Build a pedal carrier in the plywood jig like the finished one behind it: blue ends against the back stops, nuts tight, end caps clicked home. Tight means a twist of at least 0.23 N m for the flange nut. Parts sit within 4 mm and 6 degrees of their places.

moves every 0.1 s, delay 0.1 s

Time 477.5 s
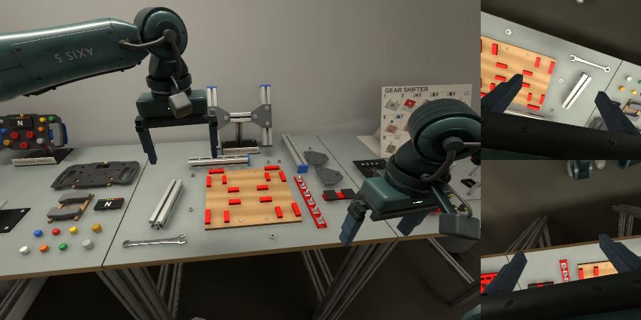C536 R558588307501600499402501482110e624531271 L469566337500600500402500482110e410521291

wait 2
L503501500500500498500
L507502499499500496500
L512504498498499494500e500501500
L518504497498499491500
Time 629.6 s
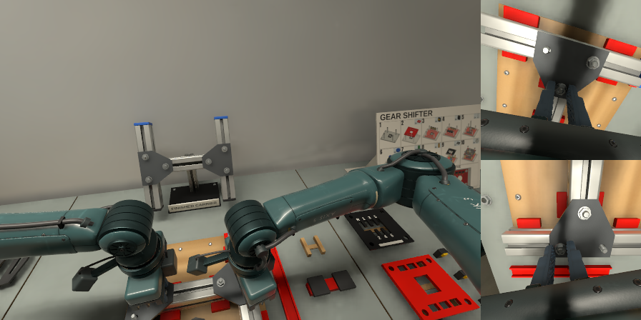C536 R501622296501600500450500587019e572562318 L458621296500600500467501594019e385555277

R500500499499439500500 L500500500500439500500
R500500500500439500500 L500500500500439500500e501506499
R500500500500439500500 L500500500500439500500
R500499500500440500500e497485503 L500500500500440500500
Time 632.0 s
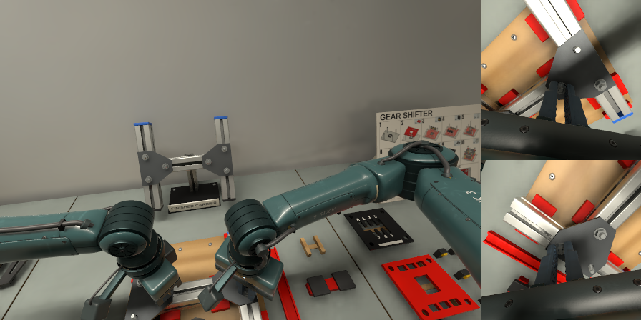C536 R501622296501600500418501558012e571558319 L458621296500600500431500572012e385558277

R499500499500561500500 L499500500500561500500
R499500500500560501500 L499500500501561501500
R499500500500560501500 L499500500501561501500
R499500500500561500500 L499500500500560500500
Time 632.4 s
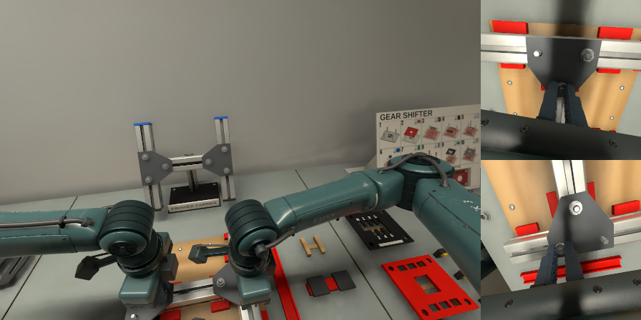C536 R501622296501600499491501600012e572563317 L458621296500600500510500599012e385554278

R499500500500561500500 L499500500500560500500e501491502
R499500500500561500500 L499500500500561500500
R499500500500561501500e501510496 L499500501500561501500
R499500500501560500500 L499500501500561500500
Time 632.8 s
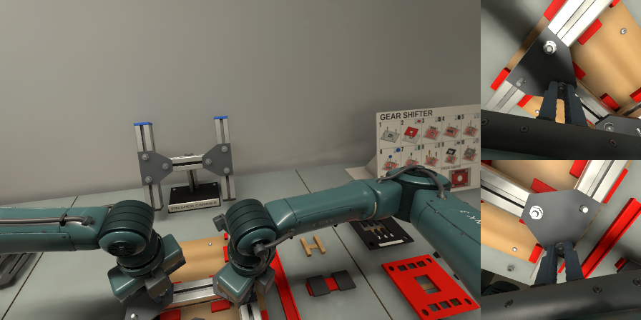C536 R501622296501600499571500570012e573569316 L458621296500600499583500556012e385551279

R499500500501560500500 L499500501501561500500
R499500500500561500500 L500501501501561500500e501492502
R499500500500561501500 L500501501500561500500
R499500500500560501500 L500501501500560500500
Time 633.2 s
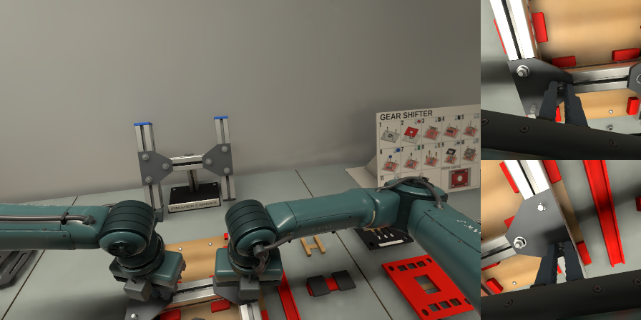C536 R501622296501600500600499502012e573574314 L458621296500600499599500483012e386548279

R499500500500556500500 L500501501500556499500
R500500500500537500500 L500500500501537499500e501494501
hold
hold
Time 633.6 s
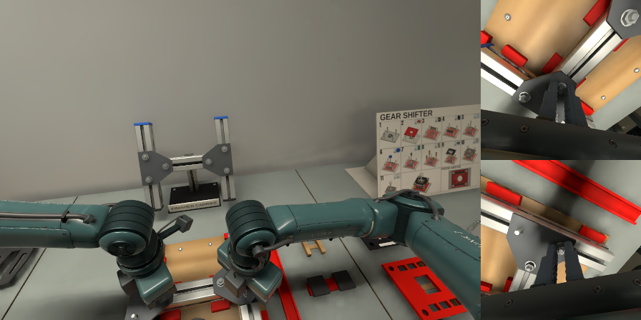C536 R501622296501600500574499433012e573580311 L457621296500600500560500420012e386545280

R500500500500500500500 L500501501500500500500
hold
hold
R500500500500500500510 L500500500500500500510
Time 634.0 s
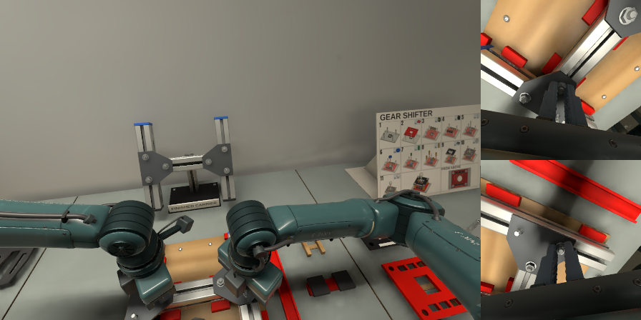C536 R501622296500600500574500432012e573580311 L457621296500600499560500420012e387545280

R500500500500500500507 L500500500500500500507
hold
hold
R500500500500496500500 L500500500500496500500
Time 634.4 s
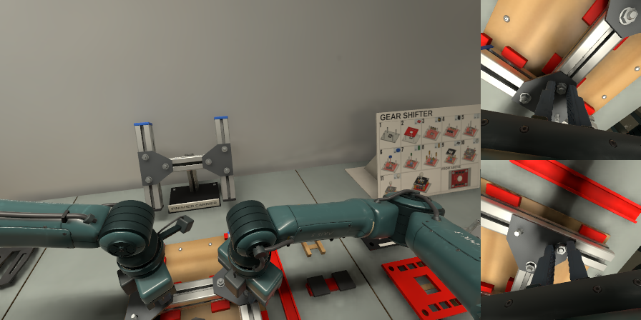C536 R501622296500600500574500432019e573580311 L458621296500600499560499420019e387545280

R500500500500476500500 L500500500500476500500
R500500500500454500500 L500500500500453500500
R500500501500442500500 L500500500500442500500
R500500500500439500500 L500501500500440500500
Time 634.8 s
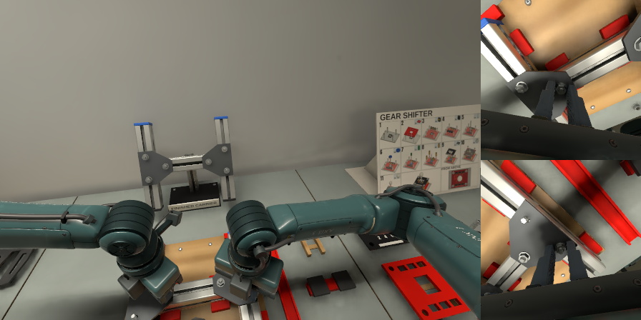C536 R501622296500600500595500470019e573577312 L458621296500600499588500453019e386546280

R500500500500439500500 L500500500500440500500e500505499
R500500500500439500500 L500500500500439501500
R500500500500440500500 L500500500500439500500
R500500500500440500500e499484506 L500500500500439500500
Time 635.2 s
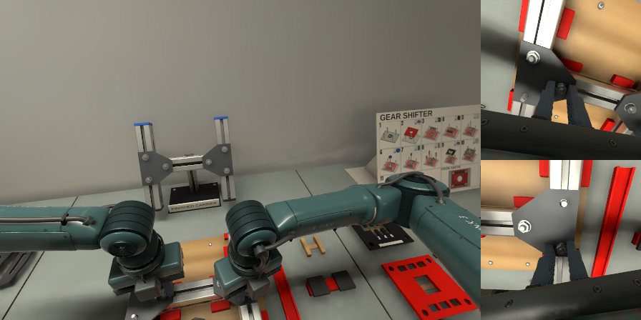C536 R501622296500600500589500545019e573572315 L458622296500600499596500527019e386549279

R500499500500440500500 L499500500500439500500
R500499500500439500500 L500500500500439500500e500505499
R500500500500439500500 L500501499500440500500
R500500500500439500500 L500500500500440500500
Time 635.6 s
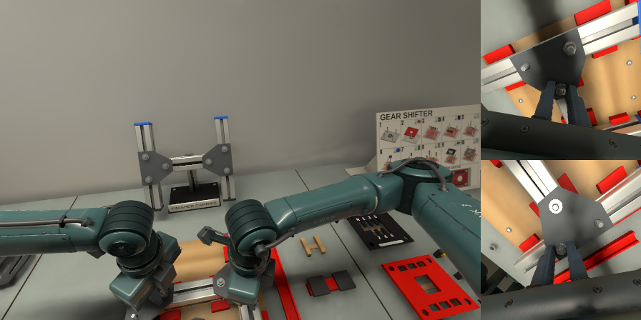C536 R501622296501600500513500599019e572565317 L458621296500600499531500595019e385552278

R500500500500439500500 L500500500500439500500
R500500500500439500500 L500500500500439500500
R500500500500440500500 L500500500500439500500e501506499
R500500500500440500500 L500500500500440500500
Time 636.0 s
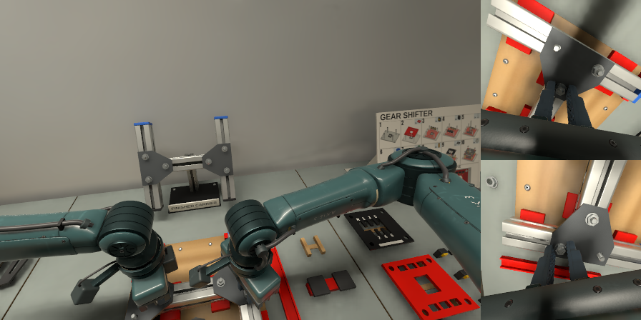C536 R501622296501600500432501573019e572561318 L458621296500600500447500585019e385556277

R500500500500439500500e498486503 L500500500500440500500
R500500500500439500500 L500500500500439500500
R500500500500439500500 L500500500500439500500
R500500500500440500500 L500500500500440500500
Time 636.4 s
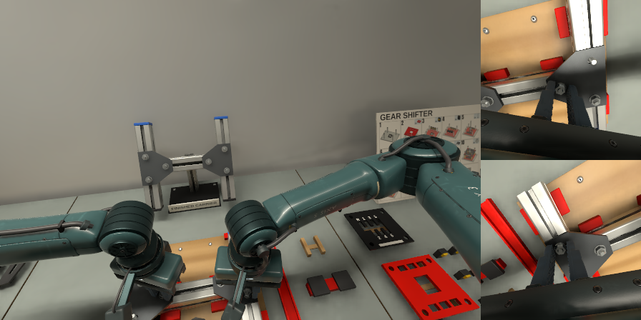C536 R501622296500600500400500495019e571556319 L458621296500600500401500514019e385559276

R500500500500439500500 L500500500500439500500e500507498
R500500500500439500500 L500500500500439500500
R500500500500439499500 L500500500500439500500
R500500500500444500481 L500500500500443500481
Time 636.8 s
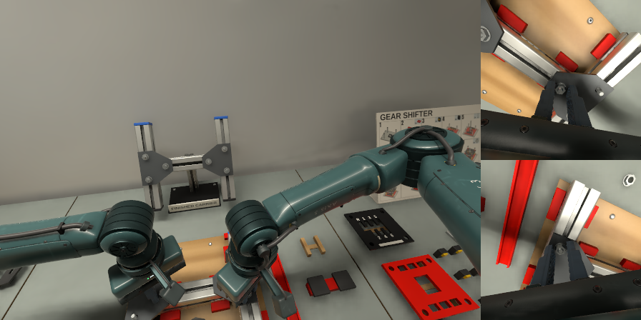C536 R501622296500600500431500427019e570552320 L458621296500600499419500442019e385563275

R500500500500464500500 L500500500500464500500
R500500500500486500500 L500500500500486500500
hold
R500500500500504500500 L500500500500504500500
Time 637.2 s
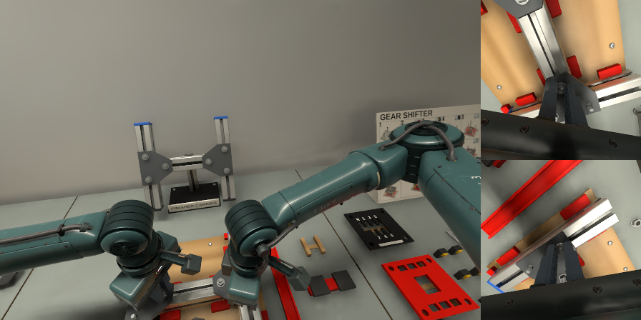C536 R501622296500600500478500402012e570550320 L458621296500600499460499408012e385566274

R500500500500524500500e500500500 L500500500500524500500e499493502
R500500500500546500500 L500500500500547500500
R500500500500558500500 L500500500500558500500
R500500500500561500500 L500501499500560500500e500490503
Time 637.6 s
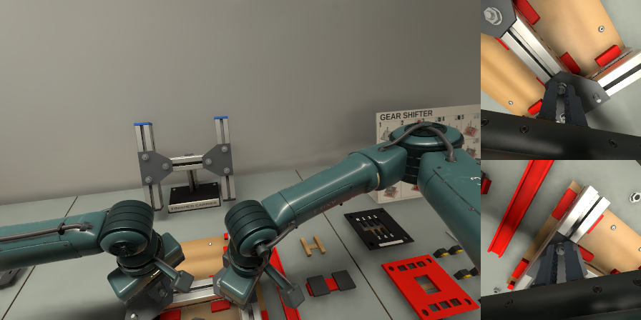C536 R501622296501600500448500414012e570550320 L458621296500600500433500426012e385564275

R500500500500561500500 L500501499500561500500
R500500500500561500500 L500501499499561500500
R499500500500561501500 L500501499499561500500
R499500500500560501500 L500501499500560500500e501490503
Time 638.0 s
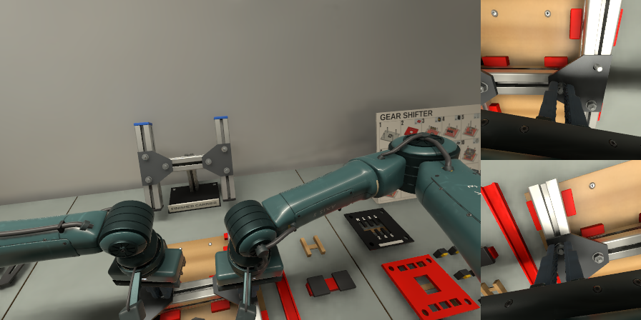C536 R501622296501600500401501485012e571555319 L458621296500600500400500504012e385560276

R499500500500560500500 L499501499500561500500
R499500500500561500500 L499501499500561501500
R499500500500561500500 L499501500499561501500
R499500500500561501500 L499501500499561501500e502491504
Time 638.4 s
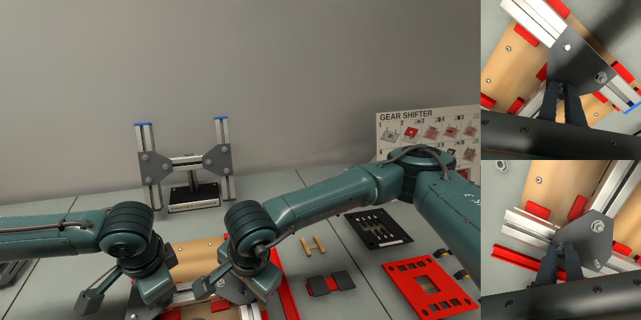C536 R501622296501600500425501566012e571560318 L458622296501600500439500579012e385557277

R499500500500561501500 L499501500500561500500
R499500500500561501500e502509497 L499500500500560500500
R499500500500560500500 L499500500500560500500
R499500500500561500500 L499501500500561500500
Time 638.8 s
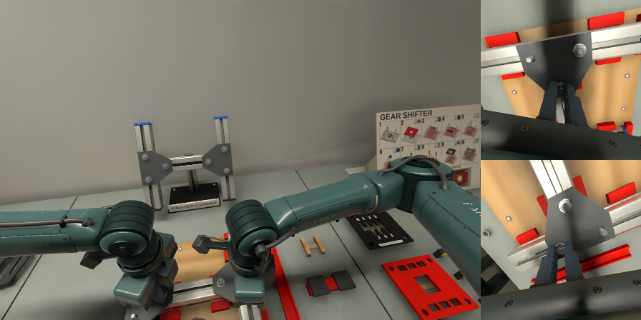C536 R501622296501600499513501599012e572564317 L458621296500600499531501595012e385553278

R499500500500561500500 L499501500501561500500e501491502
R499500500500561500500 L499501500501561500500
R499500500500560500500 L499500501500561500500
R499500500501560500500 L499500501500561501500
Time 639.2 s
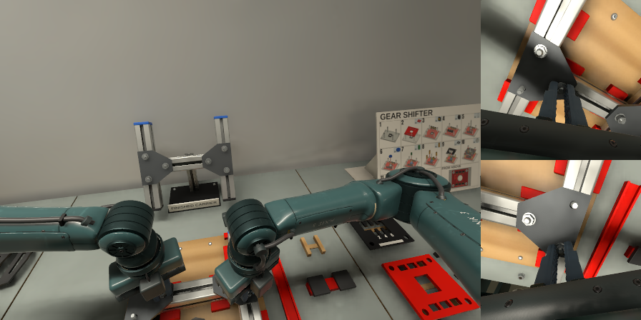C536 R501622296501600499585500553012e573569316 L458621296500600499593500537012e385550279

R499500500501560500500 L500500501500560500500e503492503
R499500500500561501500 L500501501500560500500
R499500500500561501500 L500501501500561500500
R500500500500557500500 L500500501501557499500e501492502
